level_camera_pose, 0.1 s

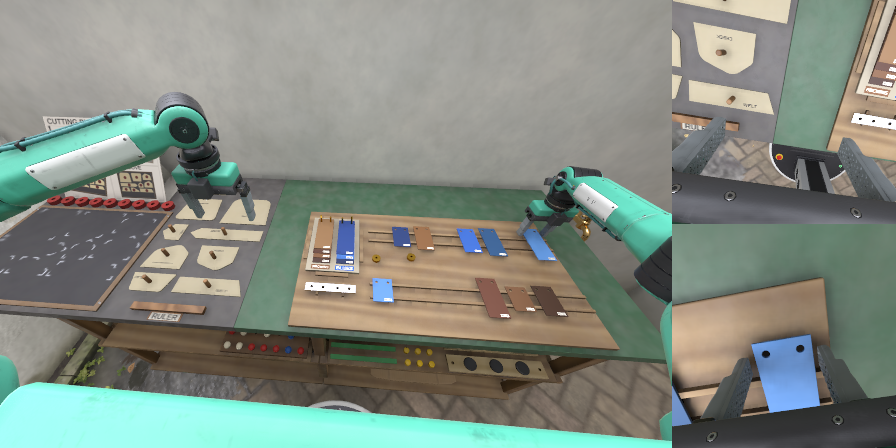R 653 599 531, 0 100 0, 100 0 -7, 64. L -251 376 392, 0 100 0, 100 0 -7, 110. Base. Camera 1449, 0 72 69, 100 0 0
R663650383500600500600500493064 L437594348500600500600500493110 B500500500

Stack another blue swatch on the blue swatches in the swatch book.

hold
